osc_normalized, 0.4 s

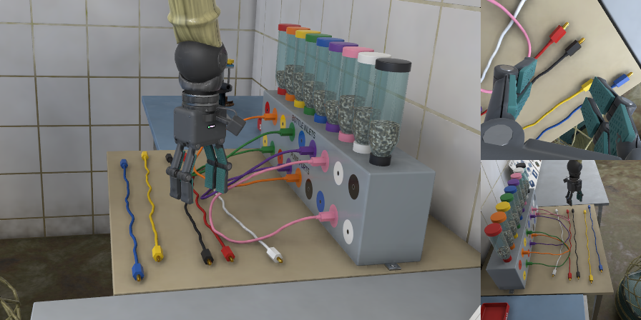R 588 -412 125, 1 -3 -100, -89 -45 1, 70. Base. Camera 327 -1335 503, 32 89 -32, 94 -33 5

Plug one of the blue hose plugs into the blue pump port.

[-0.286, -0.096, -0.110, -0.014, -0.005, -0.354, -0.25, 0.000, 0.000, 0.000]
